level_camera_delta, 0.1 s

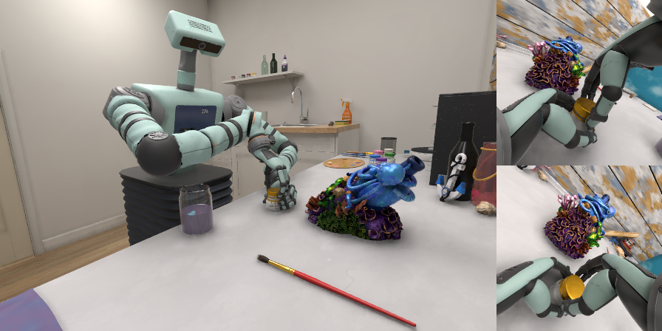R 66 200 644, 0 100 0, 53 0 -85, 46, tips 13 9 104, 17 67 106, 2 68 105. L 63 233 641, -58 35 -74, -79 1 62, 37, tips 13 -13 105, 17 -61 106, 4 -63 106. Camera 254, -1 20 98, 100 4 0

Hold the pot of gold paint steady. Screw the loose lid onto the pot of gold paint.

R500500500500500500504t500499500i500503500m501502500 L501503500501500500485t503464488i499524493m500515495
